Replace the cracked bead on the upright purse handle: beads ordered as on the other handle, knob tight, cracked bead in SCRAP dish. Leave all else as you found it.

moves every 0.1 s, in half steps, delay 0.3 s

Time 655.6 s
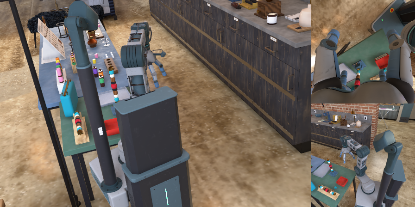C528 R467700685500600500411500453160t500407658i593500658m500593658r407500658e461640614

hold
R500496500
R500484500e500484500
R500468500e500466500
R500454500e500456500
R500446500e500456500
R500450500e500456500
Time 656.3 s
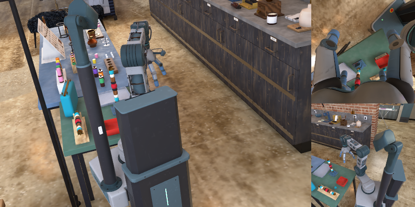C528 R467696685500600500411500454160t500407658i593500658m500593658r407500658e461637614

R500456500e500456500
R500458500e500456500
R500458500e500456500
R500456500e500456500
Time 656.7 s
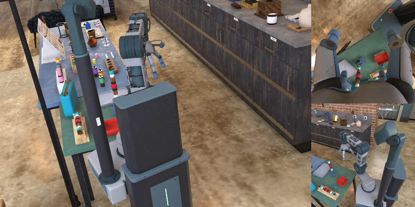C528 R467685685500600500411500454160t500407658i593500658m500593658r407500658e461627614

R500460500e500456500
R500472500e500460500
hold
hold
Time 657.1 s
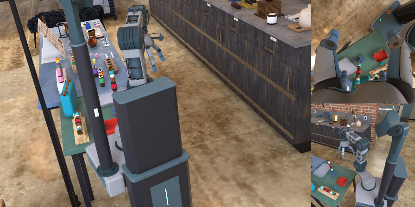C528 R467676685500600500411500454160t500407658i593500658m500593658r407500658e461618614

hold
hold
hold
hold
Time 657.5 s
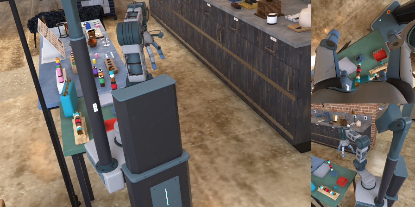C528 R467675685500600500411500454160t500407658i593500658m500593658r407500658e461615614

B500500498
B499500494
B498500487
B498500480
B498500474
R502500501 B497500468
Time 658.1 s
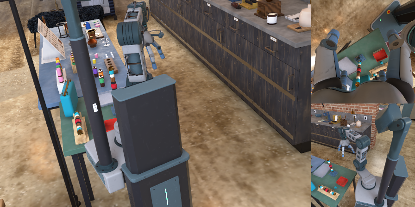C528 R469675685500600500411500454160t500407658i593500658m500593658r407500658e462615613

B496500462
B495500457
B494500452
R501500498 B494500447
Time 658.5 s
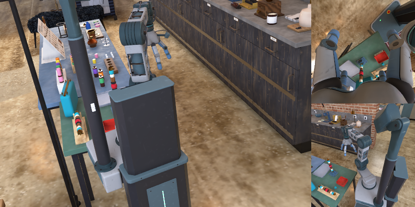C528 R477675683500600500408500461160t500407658i593500658m500593658r407500658e465615612

B494500441
B493501437
B492501433
B492501430
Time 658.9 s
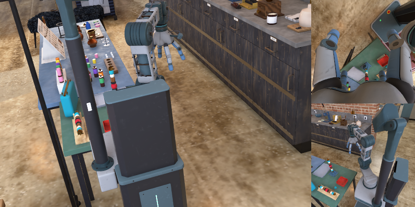C528 R494675676500600500403500474160t500407658i593500658m500593658r407500658e472615608

B491501427
B491501424
B491501422
B490501420
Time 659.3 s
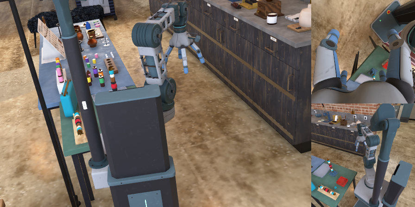C528 R516675663500600500400500495160t500407658i593500658m500593658r407500658e480615601

B490501416
B490501417
B490501418
B490501418
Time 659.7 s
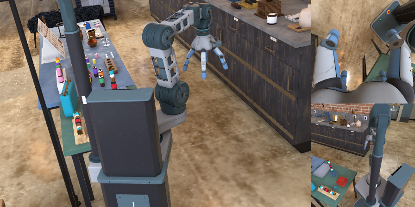C528 R542676640499600500402499522160t500407658i593500658m500593658r407500658e488616586

R487498507 B491501418
B491501418
B491501420
B491501422
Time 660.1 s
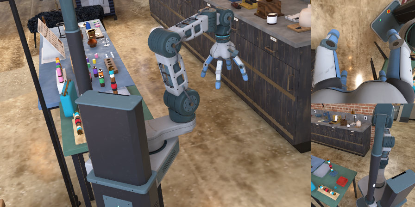C528 R556675613499600501410499543160t500407658i593500658m500593658r407500658e490616576

B491501424
B491501427
B492501430
B493501434
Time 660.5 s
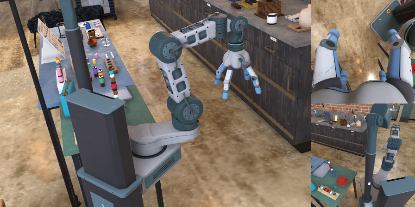C528 R563675585500600501423499564160t500407658i593500658m500593658r407500658e492616564

B493501437
B493501441
R498502503 B494501446
B494501451
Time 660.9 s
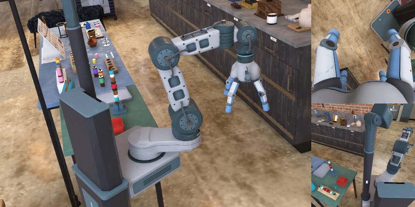C528 R565675556500600501440499580160t500407658i593500658m500593658r407500658e490616552

B494501452
B495501461
R494500482 B496501467
B497500475
